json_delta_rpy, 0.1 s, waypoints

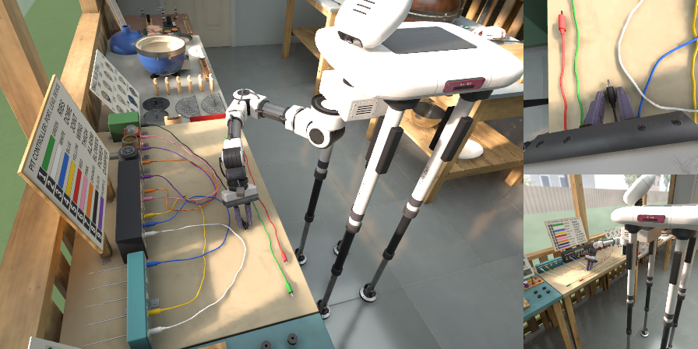R 569 162 17, -5 50 -86, 99 11 0, 23. Base. Camera 766 849 882, -25 -70 -67, -96 29 5

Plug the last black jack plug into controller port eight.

{"arm": {"position": {"x": 0.1, "y": -0.2, "z": 0.3}, "rotation": {"roll": -0.1, "pitch": 0.0, "yaw": 0.0}, "grip": 0.00}}
